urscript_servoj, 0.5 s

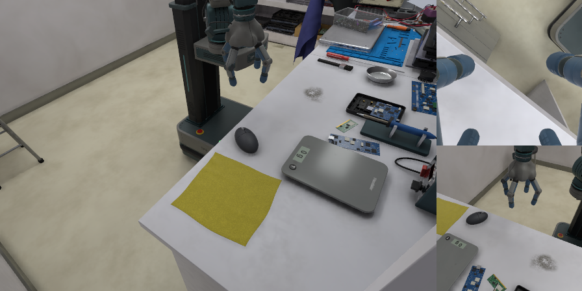R joints 75 -30 4 105 -7 70 -124, 363 -387 871, 5 1 -100, 7 100 1, 106, tips 0 -61 157, 64 0 158, 0 64 158, -64 0 158. Torso joints 418. Camera 741 -1018 1266, -45 56 -70, 81 59 -4
servoj([1.3007, -0.5197, 0.0670, 1.8265, -0.1272, 1.2170, -2.1646])
rq_move(86)
set_thumb([0.000, -0.061, 0.157])
set_index([0.064, 0.000, 0.158])
set_middle([0.000, 0.064, 0.158])
set_ring([-0.064, 0.000, 0.158])
set_torso([0.418])

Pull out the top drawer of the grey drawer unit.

servoj([1.5165, -0.3700, 0.2059, 1.9939, -0.3719, 0.7990, -2.1090])
rq_move(155)
set_thumb([0.000, -0.038, 0.157])
set_index([0.042, 0.000, 0.158])
set_middle([0.000, 0.042, 0.158])
set_ring([-0.042, 0.000, 0.158])
